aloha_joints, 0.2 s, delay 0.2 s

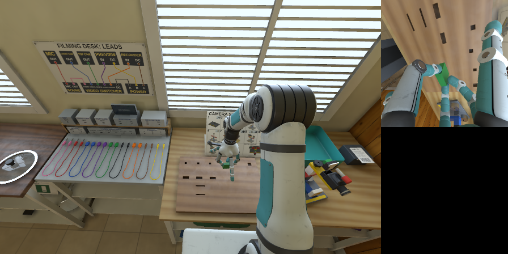R joints -2 37 107 -1 46 69, 527 14 941, -18 -2 -98, 39 -92 -6, 25, tips 0 -23 145, 105 -34 136, 8 12 142, -13 21 146, -112 -36 129. Torso joints 772. Base. Camera 24 190 1720, 70 3 -71, 4 -100 0
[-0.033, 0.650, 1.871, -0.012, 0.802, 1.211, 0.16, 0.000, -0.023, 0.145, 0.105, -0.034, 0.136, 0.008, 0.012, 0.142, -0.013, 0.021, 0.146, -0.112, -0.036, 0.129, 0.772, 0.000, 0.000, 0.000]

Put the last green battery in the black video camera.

[0.184, 0.581, 1.859, -0.073, 0.876, 1.007, 0.07, 0.000, -0.014, 0.140, 0.107, -0.035, 0.135, 0.008, 0.012, 0.141, -0.007, 0.009, 0.140, -0.112, -0.036, 0.130, 0.772, 0.000, 0.000, 0.000]
